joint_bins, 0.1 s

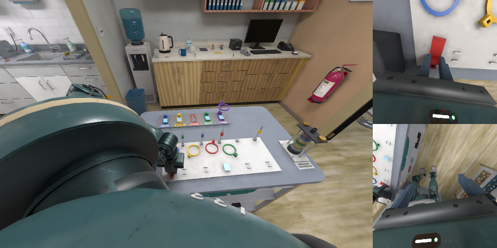R joints 134 56 -105 118 -59 98 -119, 351 -224 409, 0 0 -100, 0 -100 0, 110. L joints 21 80 -69 135 -133 67 105, 222 297 36, 0 0 -100, 68 -74 0, 20. Torso joints 483. Base. Head 46 44. Camera 86 60 595, 50 52 -69, 72 -69 0

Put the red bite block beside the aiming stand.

128 128 128 128 128 128 128 255 130 132 130 133 132 130 128 29 128 128 128 128 128 128
